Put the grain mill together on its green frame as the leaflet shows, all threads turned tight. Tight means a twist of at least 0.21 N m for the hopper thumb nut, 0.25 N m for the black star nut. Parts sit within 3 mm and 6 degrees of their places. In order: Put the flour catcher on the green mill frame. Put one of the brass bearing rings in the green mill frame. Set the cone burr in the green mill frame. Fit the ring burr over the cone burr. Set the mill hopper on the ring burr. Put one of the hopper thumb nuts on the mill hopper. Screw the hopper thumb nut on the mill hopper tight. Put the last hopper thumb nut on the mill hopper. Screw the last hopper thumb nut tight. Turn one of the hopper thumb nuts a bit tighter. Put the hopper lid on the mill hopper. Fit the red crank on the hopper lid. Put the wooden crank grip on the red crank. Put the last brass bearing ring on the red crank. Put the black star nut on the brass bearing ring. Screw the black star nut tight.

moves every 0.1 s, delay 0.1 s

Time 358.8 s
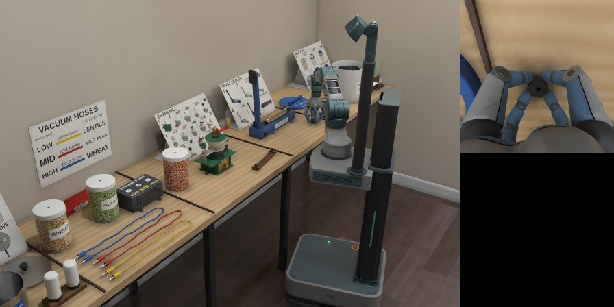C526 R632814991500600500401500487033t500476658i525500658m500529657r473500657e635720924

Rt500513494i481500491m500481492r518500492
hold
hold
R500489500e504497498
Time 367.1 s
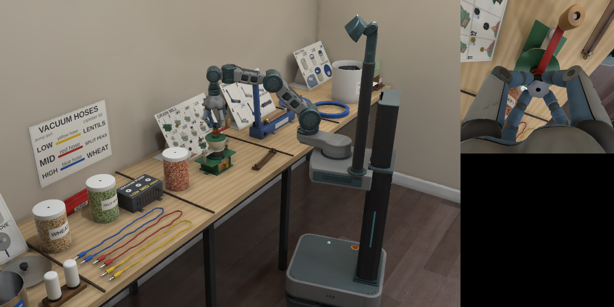C526 R480756847500600500558500419030t500478657i524500657m500527657r475500657e551700847

R499503500
R499504500500499500500
Re501504499
R500500500500500500500
hold
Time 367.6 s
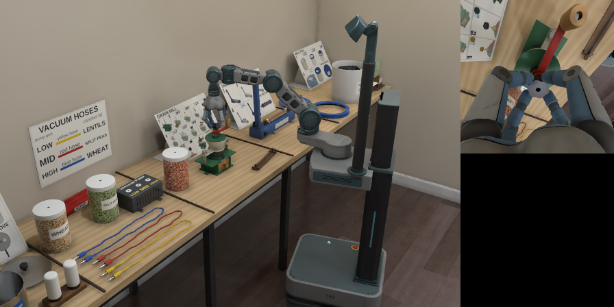C526 R479757847500600500559500419030t500478657i524500657m500527657r475500657e551701847

hold
hold
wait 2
R500500500500507500500t500514494i477499488m499477489r522499489
R500501500500527500500t500518491i472499483m499471484r528499484
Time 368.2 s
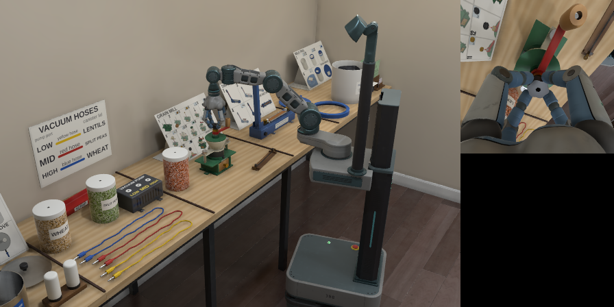C526 R479757847500600500556500417030t500478657i524500657m500527657r475500657e551701847

R500502500500545501500i471499483r528499484
R499503500500554501500i471499483r528499484
R499503500500556500500i471499483r527499485
R498503500500556500500i471499483r527499485
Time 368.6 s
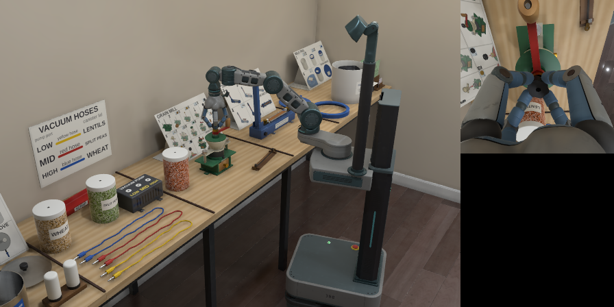C526 R480757847500600499488499401029t500479657i523500657m500527657r475500656e550702845

R498503500501555500500i471499483r527499485
R497502500501556500500
R497502500501556500500
R497503501501556500500
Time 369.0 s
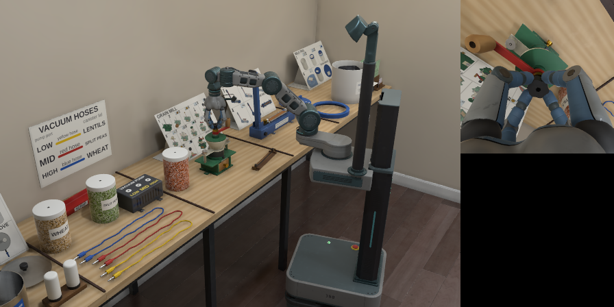C526 R480757847500600500420500440029t500478657i524500657m500526657r475500656e548701839

R496503501501556500500
R496503501501556500500
R496503502501556500500
R496503502501556500500i471499483r527499485
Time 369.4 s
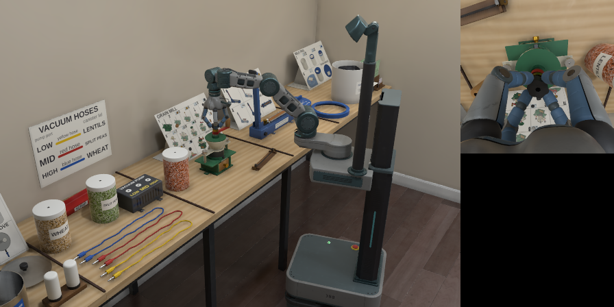C526 R480757846500600500401501517029t500478657i523500657m500526656r475500656e545701834

R496503503501556500500i471499483r527499485
R496502503501556501500i471499483r527499485
R497502504501556501500i471499483r527499485
R497503504500556500500i472498484r528498485
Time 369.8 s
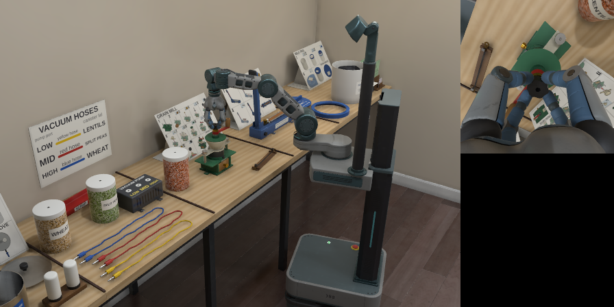C526 R480757846500600500444500583029t500478657i523500657m500526656r475500656e543701830

R497503504500556500500i471498483r528498485
R498502504501556500500i471498483r527498485
R498502504501556500500i471498483r528498485
R499502504500556500500i471498484r528498485
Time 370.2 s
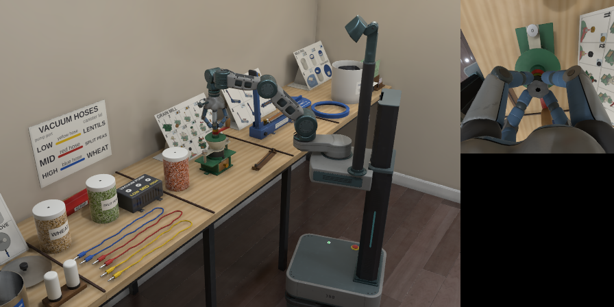C526 R479757846500600500521500598029t500478657i523500657m500526657r475500656e543701829

R499502504500556500500i471498484r528498485
R499502504500556500500i471498483r527498485
R500501504500556500500i471498484r528498485
R500501504500556499500i471498484r528498485
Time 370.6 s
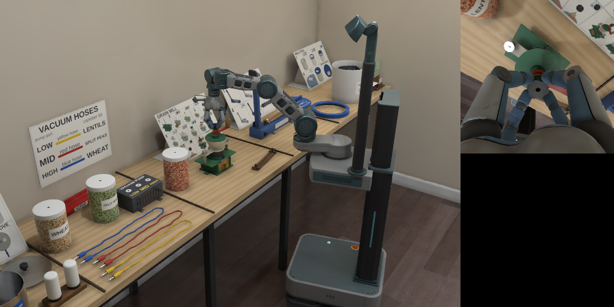C526 R479757846499600500585501553029t500478657i523500657m500526657r475500656e543701828

R500502503500556499500i471498484r528498485
R501502503500556500500i471498484r528498485
R501502502500550500500i472498484r528498485
R500502502500530500500i472498484r528498485
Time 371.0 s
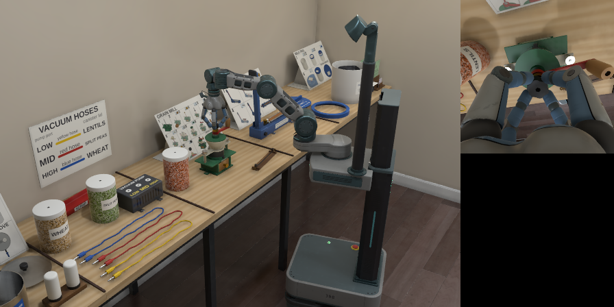C526 R479757847499600500598501478029t500478657i523500657m500526657r475500657e543701828

Ri471498484r528498485
Ri471498484r528498485
Ri471498483r528498484
R500500500500500500500i472498483r528498484
Ri472498483r528498484
Ri471498484r528498485
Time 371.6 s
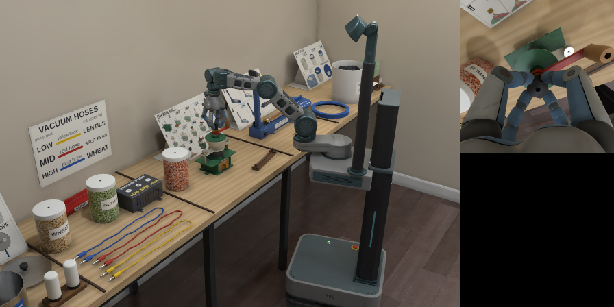C526 R479757847499600500595501469029t500478657i523500657m500526657r475500657e543701828

Ri472498484r528498485
Ri472498484r528498485
Rt500509496i485499493m500485494r515499494
Rt500501500i499500500m500501500r500500499
Rt500498500i502500500m500502500r498500500
Rt500496500i504500500m500504500r496500500
Rt500490500i508500500m500507500r493500500
Rt500489500i509500500m500508500r492500500
Rt500493500i505500500m500503500r497500500
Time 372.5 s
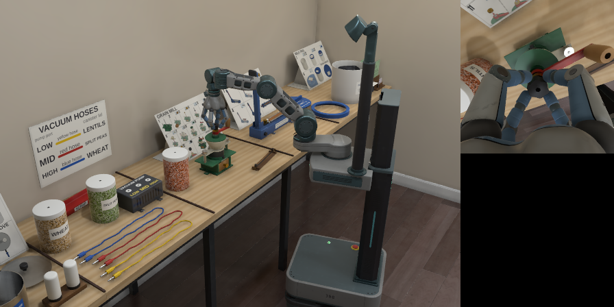C526 R479757847499600500595501469043t500471657i529500657m500533657r469500657e543701828

Rt500498500m500499500
R500501501500487499500t500501500
R500502501500465499500
R500502501500449500500
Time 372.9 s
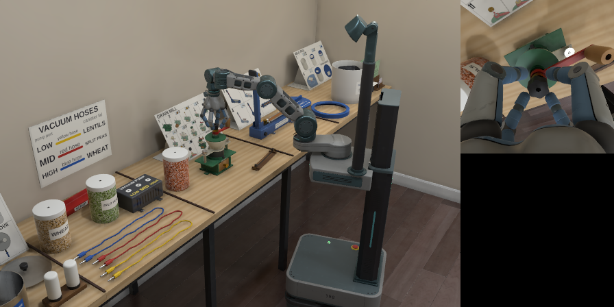C526 R479758847500600500598500483048t500467657i533500657m500533657r467500657e543701829

R500501500500444500500
R500500500500443500500
R501499501500443500500
R500500500500443500500
